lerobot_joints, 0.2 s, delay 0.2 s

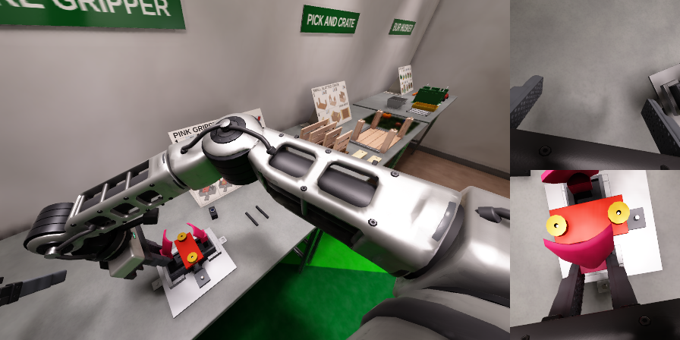R joints 92 -19 -112 67 -87 91 160, 397 84 106, 10 -36 -93, -97 -26 0, 25. L joints -2 57 6 132 -122 79 14, 410 296 176, 55 -20 -81, -34 -94 0, 110. Torso joints 439. Base. Camera 118 -37 525, 71 -34 -61, -43 -90 0
{"right_j1.pos": 91.9, "right_j2.pos": -18.9, "right_j3.pos": -112.1, "right_j4.pos": 66.8, "right_j5.pos": -86.8, "right_j6.pos": 90.6, "right_j7.pos": 159.8, "right_grip.pos": 23, "left_j1.pos": -1.5, "left_j2.pos": 57.4, "left_j3.pos": 6.3, "left_j4.pos": 132.0, "left_j5.pos": -121.8, "left_j6.pos": 79.2, "left_j7.pos": 13.5, "left_grip.pos": 100, "t1.pos": 439.3, "forward.pos": 0.0, "left.pos": 0.0, "turn_left.pos": 0.0}

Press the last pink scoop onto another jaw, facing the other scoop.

{"right_j1.pos": 91.1, "right_j2.pos": -19.1, "right_j3.pos": -112.7, "right_j4.pos": 66.4, "right_j5.pos": -87.3, "right_j6.pos": 90.0, "right_j7.pos": 159.8, "right_grip.pos": 0, "left_j1.pos": -1.6, "left_j2.pos": 57.4, "left_j3.pos": 6.3, "left_j4.pos": 132.0, "left_j5.pos": -121.8, "left_j6.pos": 79.2, "left_j7.pos": 13.5, "left_grip.pos": 100, "t1.pos": 439.3, "forward.pos": 0.0, "left.pos": 0.0, "turn_left.pos": 0.0}
